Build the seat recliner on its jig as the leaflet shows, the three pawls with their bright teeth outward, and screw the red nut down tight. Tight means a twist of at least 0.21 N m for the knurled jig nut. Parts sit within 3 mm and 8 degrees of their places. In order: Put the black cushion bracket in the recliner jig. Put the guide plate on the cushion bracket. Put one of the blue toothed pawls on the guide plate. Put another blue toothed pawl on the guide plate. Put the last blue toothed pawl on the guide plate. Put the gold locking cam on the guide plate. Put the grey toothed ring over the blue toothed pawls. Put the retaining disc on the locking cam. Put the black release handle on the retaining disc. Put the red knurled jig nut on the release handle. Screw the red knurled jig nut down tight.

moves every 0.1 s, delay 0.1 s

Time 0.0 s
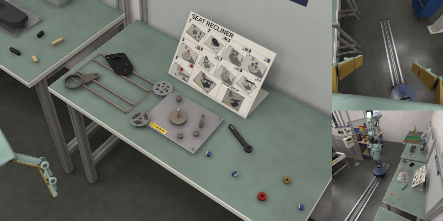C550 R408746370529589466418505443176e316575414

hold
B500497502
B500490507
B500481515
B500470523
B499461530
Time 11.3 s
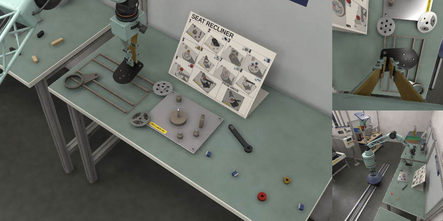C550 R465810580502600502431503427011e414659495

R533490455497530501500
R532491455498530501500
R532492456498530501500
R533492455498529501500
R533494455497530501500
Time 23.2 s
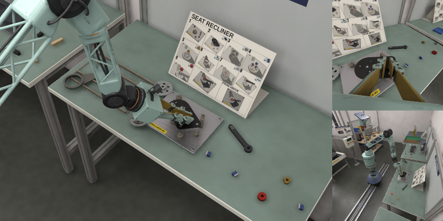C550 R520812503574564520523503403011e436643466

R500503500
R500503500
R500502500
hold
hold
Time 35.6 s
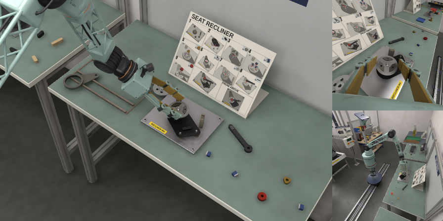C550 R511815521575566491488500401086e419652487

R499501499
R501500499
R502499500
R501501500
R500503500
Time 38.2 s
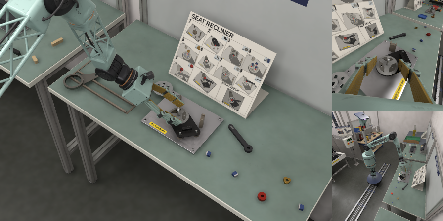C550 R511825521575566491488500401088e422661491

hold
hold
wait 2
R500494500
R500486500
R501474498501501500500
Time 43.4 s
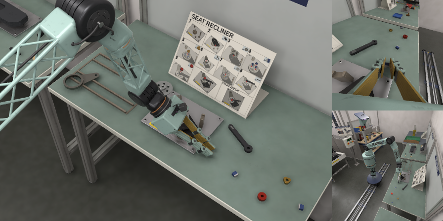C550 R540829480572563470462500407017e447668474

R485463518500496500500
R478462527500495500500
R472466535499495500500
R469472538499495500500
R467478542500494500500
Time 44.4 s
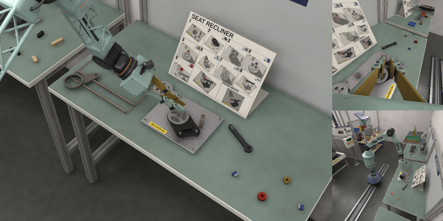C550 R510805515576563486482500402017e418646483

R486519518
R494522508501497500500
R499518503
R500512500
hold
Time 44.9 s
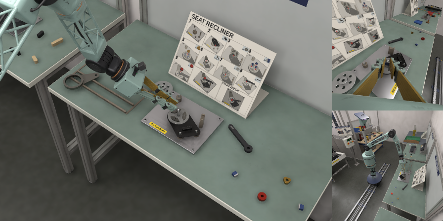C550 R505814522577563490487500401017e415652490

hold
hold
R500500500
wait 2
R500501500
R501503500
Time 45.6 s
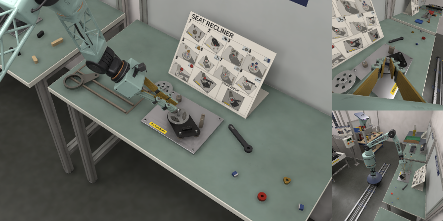C550 R505815522577563490487500401017e415653490

R501505500
R501506500
R500506500
R500506500
R500505500
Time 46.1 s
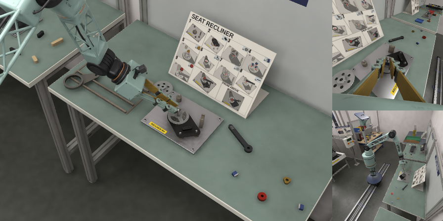C550 R505818522577563490487500401017e416655491

R500505500
R500505500
R500505500
R500505500
R500505500
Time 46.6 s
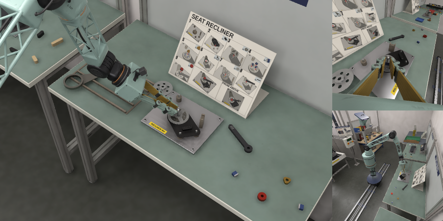C550 R505820522577563490487500401017e417657492

R500506500
R500506500
R499504500
R499502500
hold
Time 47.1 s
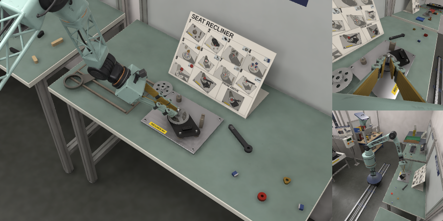C550 R505823522577563490487500401017e417660493

hold
R500500500500500500510
R500500500
hold
hold
hold
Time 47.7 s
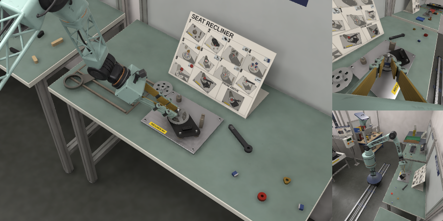C550 R505823522577563490487500401027e417660493

hold
R500494500
R500486499500500500515
R501474495
R504467489500501500500
R510466476499503500500
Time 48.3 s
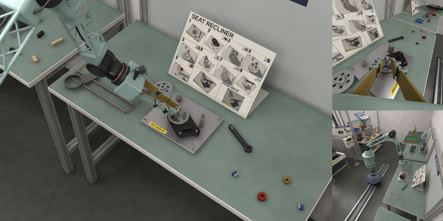C550 R505815521577563491488500401031e416655491

R518470465499504499500
R527478455499504499500
R534483451
R539488451500503499500
R541491452500504499500
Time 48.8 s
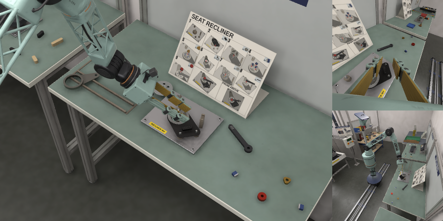C550 R518803500577562487483500401042e423642477

R542495453499504499500
R543496453499503499500
R544497455499503499500
R545499456500503499500
R546501457500502499500
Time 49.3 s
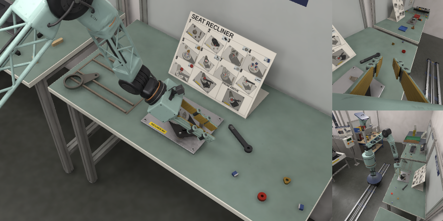C550 R541800476576562482477500403042e439640460

R547502457500502498500
R547504458500502498500
R548506460500502499500
R548508460500502499500
R549509461500502498500
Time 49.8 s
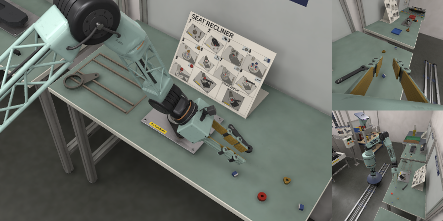C550 R566802453576561478473499404042e455644445

R550512463500502498500
R551513465
R550516467500501498500
R550519469500502498500
R549524474500502498500
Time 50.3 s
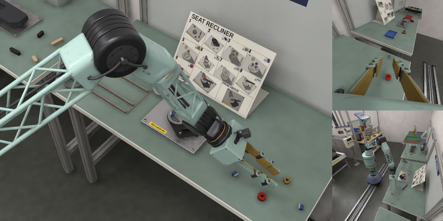C550 R593809434575561474468499405042e470656431

R545525479500502498500
R533521486500501497500
R521515493
R509507498
R503503501
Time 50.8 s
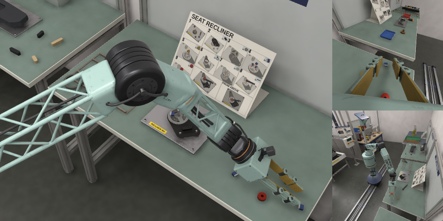C550 R611819426575560472465499406042e481674424

hold
hold
R500501501500500500500
hold
hold
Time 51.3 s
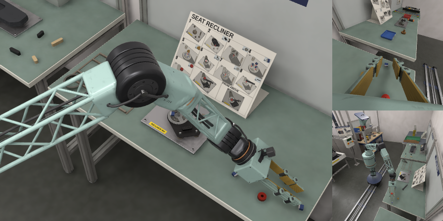C550 R611820426576559472466500406042e482675424

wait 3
R502503500
R504506499
R508513498
R510516497
R511519496
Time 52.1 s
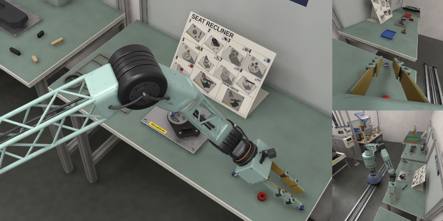C550 R613823426576559472465499406042e483678424

R511519496
R509515497
R507512497
R505506498
R503504499
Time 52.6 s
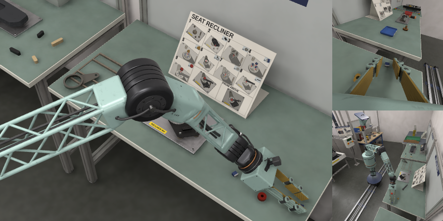C550 R618831424575559472465499406042e487687423

hold
hold
hold
R500500500500500500466
hold
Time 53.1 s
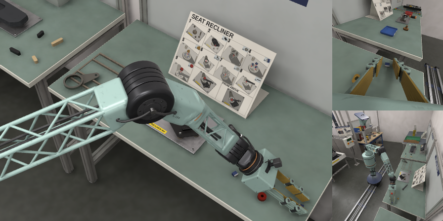C550 R619832424576559472466500406042e487689423

hold
hold
hold
hold
hold
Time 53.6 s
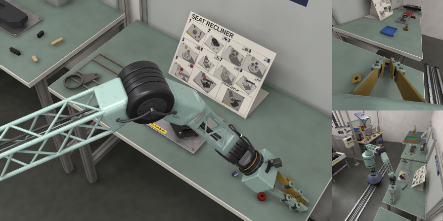C550 R619832424576559472466500406017e487689423

hold
R500496500
R500491500501501500500
R498485502504505499500
R495481504508510498500
R490479509513518497500
R485480512518524497500
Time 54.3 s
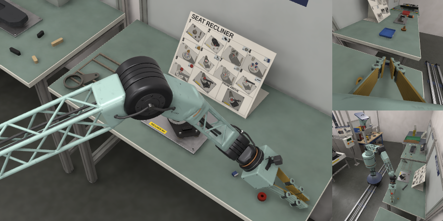C550 R618827424575559471460506409017e486684423

R480483517521528497500
R476484520521529496500
R473485523522530497500
R470487526522530498500
R468487528522530500500
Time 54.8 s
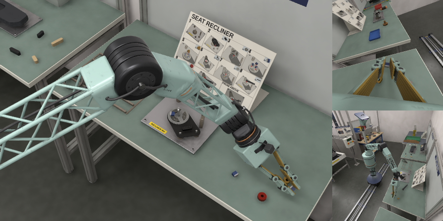C550 R607818433564567462426540446017e479676432

R466488530522530500500
R464490531522530501500
R462491532523530502500
R460491535523530504500
R460491536522530506500
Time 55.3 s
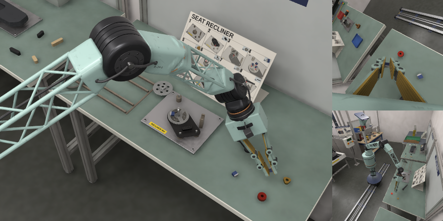C550 R589812449545581463415552509017e472666439

R459492536522530507500
R459494536522531508500
R458494536522531510500
R459495537521530512500
R459496537520530513500
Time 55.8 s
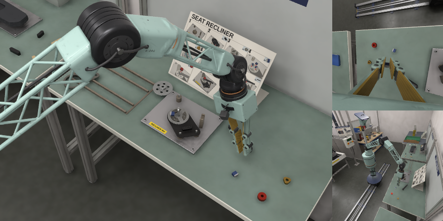C550 R567808467521595478434531568017e466657440

R459496536520530514500
R460497535520530515500
R462497534519530517500
R464498533518530518500
R465499532517530520500
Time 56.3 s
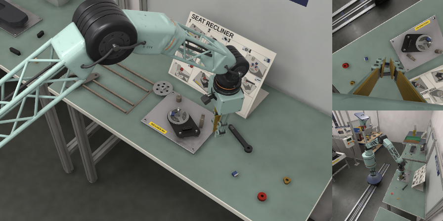C550 R546806486496600504479495598017e465652437

R467499530516530521500
R469499528516529521500
R472500526515529522500
R473500524514529523500
R476501522513528524500
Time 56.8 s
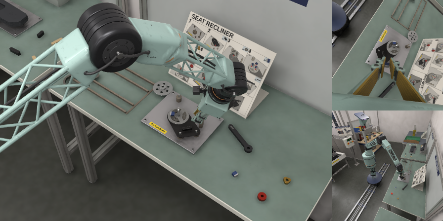C550 R529805501475590535537475590017e469654431

R478502520512527524500
R482503517511527524500
R485504514510527524500
R489507510509523521500
R493511507507518517500
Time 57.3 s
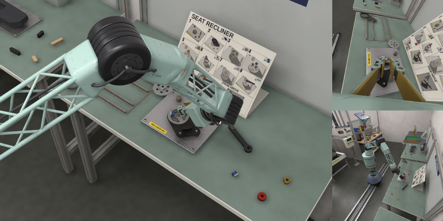C550 R518806511467569564583488555017e474659426

R497516504504511511500
R499518502502505505500
R499517500
R500512500
hold
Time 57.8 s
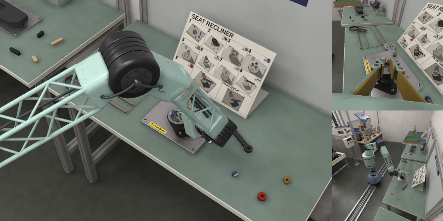C550 R516814513468559574592500539017e479668425

hold
R499500500500500500500
hold
hold
hold
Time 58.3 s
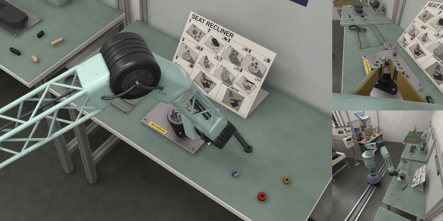C550 R516815513469559574592500539017e479668425

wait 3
R500501500
R499503501
R499505501
R500506501
R500506500
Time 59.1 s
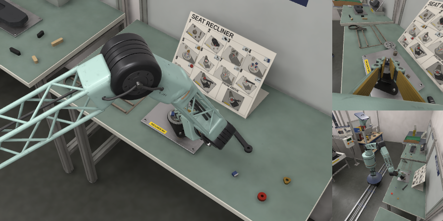C550 R516816513469559574592500539017e479669425

R500505500
R500505500
R500505500
R500505500
R500505500
